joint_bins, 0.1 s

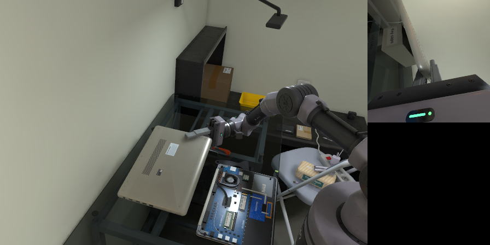R joints 48 80 64 52 114 -89, 593 -232 128, 71 70 3, 0 -5 100, 10. Torso joints 78. Camera 377 641 818, 22 -79 -57, -95 -30 6

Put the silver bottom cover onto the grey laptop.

134 122 145 120 131 116 0 128
